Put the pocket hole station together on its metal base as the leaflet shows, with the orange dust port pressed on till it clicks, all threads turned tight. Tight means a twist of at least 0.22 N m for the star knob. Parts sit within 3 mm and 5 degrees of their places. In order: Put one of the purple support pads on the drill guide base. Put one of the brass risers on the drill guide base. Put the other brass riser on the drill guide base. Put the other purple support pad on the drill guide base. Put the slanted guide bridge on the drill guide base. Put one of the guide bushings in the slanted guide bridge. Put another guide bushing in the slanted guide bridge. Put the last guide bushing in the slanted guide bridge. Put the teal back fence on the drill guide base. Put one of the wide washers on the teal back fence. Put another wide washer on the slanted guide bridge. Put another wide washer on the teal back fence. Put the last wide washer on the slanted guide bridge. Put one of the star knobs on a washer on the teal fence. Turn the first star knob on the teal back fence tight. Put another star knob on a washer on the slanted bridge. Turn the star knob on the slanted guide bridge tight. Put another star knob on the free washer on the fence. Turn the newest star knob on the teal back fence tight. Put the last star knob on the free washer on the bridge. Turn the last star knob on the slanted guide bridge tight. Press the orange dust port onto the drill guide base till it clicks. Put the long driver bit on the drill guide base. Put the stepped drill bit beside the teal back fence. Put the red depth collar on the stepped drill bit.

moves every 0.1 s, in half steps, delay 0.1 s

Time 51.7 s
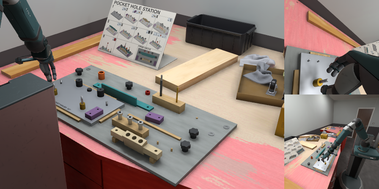C530 R407666574516599499490503599033t515523624i524571625m506571625e399546489

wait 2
Rt500496501i500505501m500502501
Rt500486502i499517502m500511502
Rt500474501i498526501m499523502
Rt501471498i497526499m498529500
Rt501477497i498518497m498525498
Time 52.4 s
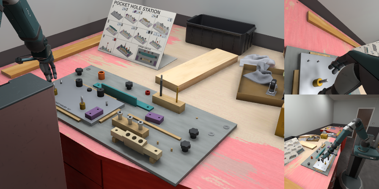C530 R407666574516599498490503599069t515505626i523591627m506587627e399546489

Ri499511497
hold
hold
hold
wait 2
R516496492501508502500
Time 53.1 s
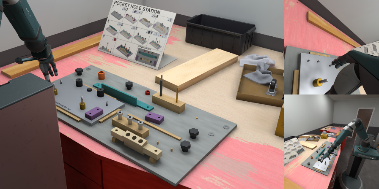C530 R407666574516599498490503599096t516488623i521606624m504606625e399546489

R537494483500516506500
R559494474501526508500
R574496468503532509500
R583496465504536511500
R585498465504536511500
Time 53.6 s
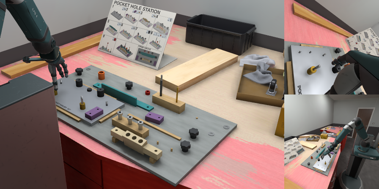C530 R419665568509600498509502600096t516488623i521606624m504606625e403544486

R584500463504536511500
R584500463503536509500
R584500463503536509500
R586498462505536509500
R584500463505536509500
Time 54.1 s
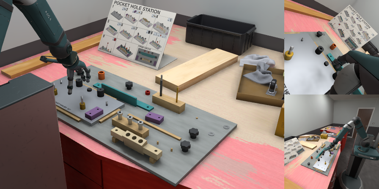C530 R439665559498600500540501592096t516488623i521606624m504606625e411543482

R584500461505536509500
R584500461506536511500
R584500461505536509500
R586500460507536508500
R585500458507536508500
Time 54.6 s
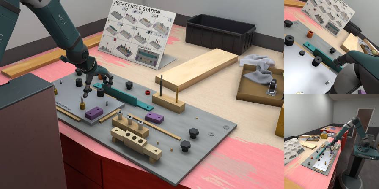C530 R459665550490599508567501574096t516488623i521606624m504606625e419543478

R585500458507536508500
R585500458507536508500
R587500458509536508500
R587502458509536508500
R587504458509536508500
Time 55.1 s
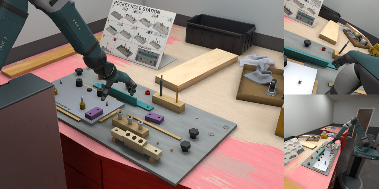C530 R480665541486597519587503549096t516488623i521606624m504606625e427544474

R589508457509536508500
R586516456509534508500
R579524458509532508500
R557530470508524504500
R536532481504514501500
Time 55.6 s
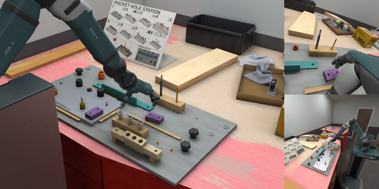C530 R501669532486594531597507522096t516488623i521606624m504606625e437549472

R518522490
hold
hold
R499500498500500500500
hold
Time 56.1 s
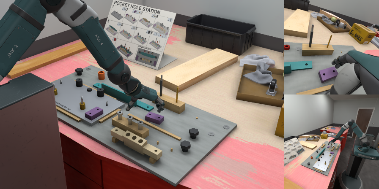C530 R504673530487594533598507518096t516488623i521606624m504606625e441552473

hold
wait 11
R500512500
R500522500
R502526499
R502522499
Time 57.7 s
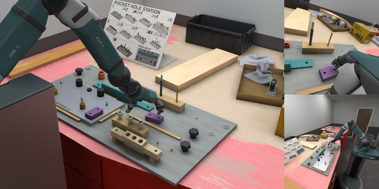C530 R504675530487594532598507518096t516488623i521606624m504606625e442553473

R500518500
R500514500
R500508500
hold
hold
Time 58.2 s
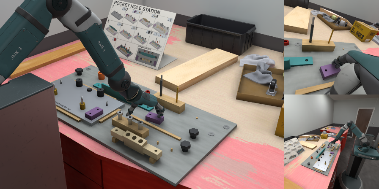C530 R504679530488594533598506518096t516488623i521606624m504606625e444556475

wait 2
R503502509
R508502518
R510502524500498500500
R508502523
R503502516
